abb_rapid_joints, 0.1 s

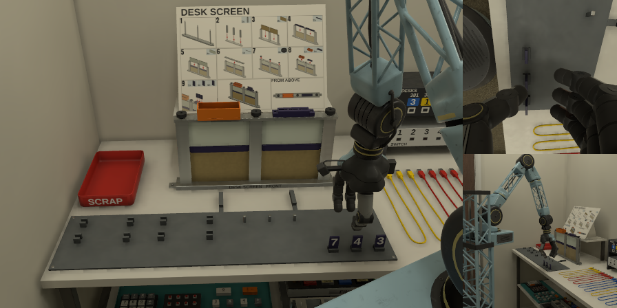R joints 1 36 -24 136 70 14 -62, 494 -179 98, 9 -5 -99, 89 -44 11, 35, tips 0 -30 176, 30 28 178, 0 28 178, -30 28 178. Torso joints 568. Base. Camera -116 449 761, 76 -39 -52, -46 -89 -1
MoveAbsJ [0.6,35.7,-24.1,135.7,69.8,13.9,-62.3], vmax, fine, tool0;
g_MoveTo 35.1;
Set_thumb [0.0,-30.2,175.9];
Set_index [30.3,27.9,178.1];
Set_middle [0.0,28.3,177.9];
Set_ring [-30.3,28.1,178.4];
Set_torso [567.5];
Set_base [0.0,0.0,0.0];

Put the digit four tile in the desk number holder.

MoveAbsJ [4.1,36.9,-21.0,137.4,81.5,12.1,-75.2], vmax, fine, tool0;
g_MoveTo 35.4;
Set_thumb [0.0,-30.8,175.3];
Set_index [30.3,28.5,178.4];
Set_middle [0.0,27.7,178.0];
Set_ring [-30.3,28.0,178.5];
Set_torso [568.5];
